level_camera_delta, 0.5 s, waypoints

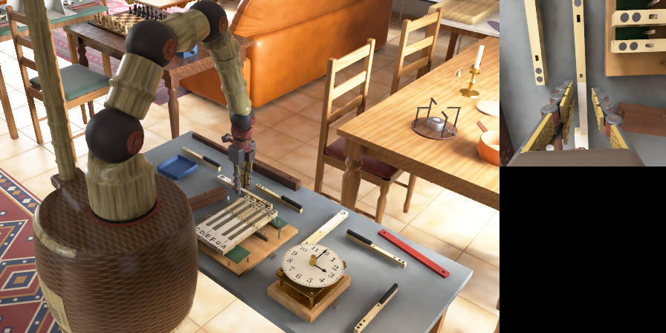R -9 1067 1513, 0 100 0, -67 0 -74, 28. Base. Camera 1095, 1 54 84, 100 -2 0

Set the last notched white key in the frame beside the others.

R500500501500500500472 B500500500
